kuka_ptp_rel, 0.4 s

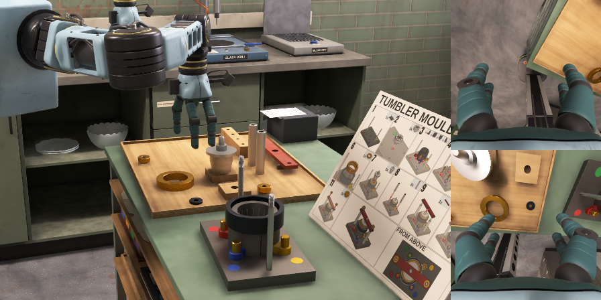R joints 74 102 -70 139 -86 90 -32, 304 -349 161, 0 -2 -100, -33 -94 1, 95, tips 18 -56 131, 19 55 131, -19 55 132, -19 -56 131. L joints 101 36 -84 101 -79 100 -24, 453 114 247, 0 0 -100, 0 -100 0, 112, tips 19 66 131, 19 -66 131, -19 -66 131, -19 66 131. Torso joints 774. Base. Camera -543 -1362 576, 64 69 -32, 74 -68 1

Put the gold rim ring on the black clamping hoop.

R: PTP_REL {A1 -5.81, A2 -15.73, A3 -7.30, A4 -1.83, A5 -13.30, A6 -4.29, A7 0.68}
R: GRIP(96.2)
L: PTP_REL {A1 -0.15, A2 0.15, A3 -0.08, A4 0.44, A5 -0.15, A6 -0.21, A7 0.23}
SET_torso({t1 2.2})
